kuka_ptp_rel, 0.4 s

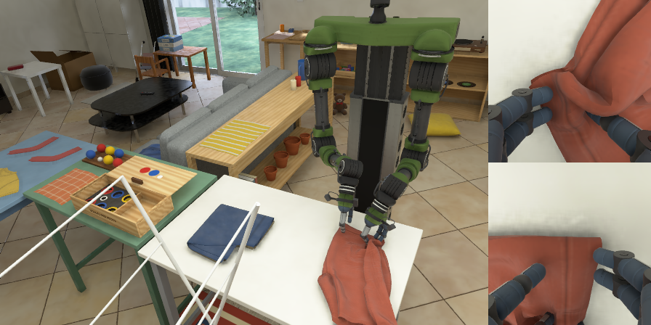R joints -40 6 104 -20 -74 -147, 470 57 828, 1 3 -100, -99 -12 -1, 48, tips 0 -33 146, 12 32 147, -12 32 147. L joints -2 -6 113 -160 72 -31, 478 175 801, 0 1 -100, 85 -53 0, 33, tips 0 25 145, 12 -25 146, -12 -24 146. Torso joints 597. Base. Camera 1602 404 1852, -69 -50 -52, -54 84 -9

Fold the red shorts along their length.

R: PTP_REL {A1 -0.12, A2 0.26, A3 -2.17, A4 -1.16, A5 0.70, A6 1.73}
R: GRIP(47.7)
